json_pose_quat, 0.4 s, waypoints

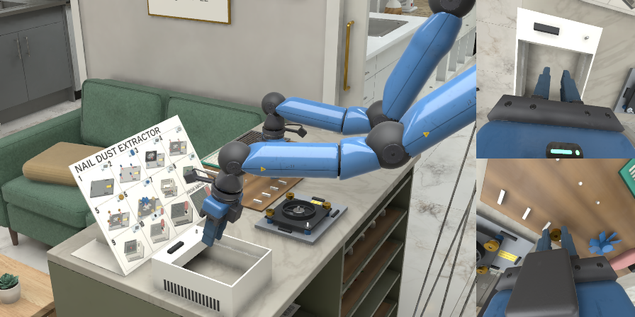R 486 -436 57, 0 0 -100, 14 -99 0, 23. L 716 34 130, 23 -20 -95, -64 -77 1, 24. Base. Camera 803 1247 864, -11 -91 -40, -99 13 -2
{"right": {"position": [0.486, -0.436, 0.057], "rotation": [0.001, 0.998, 0.070, 0.002], "gripper": 0.023}, "left": {"position": [0.716, 0.034, 0.130], "rotation": [0.056, 0.929, -0.336, 0.146], "gripper": 0.024}, "base": [0.000, 0.000, 0.000]}

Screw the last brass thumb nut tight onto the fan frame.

{"right": {"position": [0.478, -0.365, 0.070], "rotation": [-0.002, 0.913, 0.409, 0.001], "gripper": 0.012}, "left": {"position": [0.717, 0.034, 0.131], "rotation": [0.056, 0.927, -0.341, 0.145]}, "base": [0.000, 0.000, -0.001]}
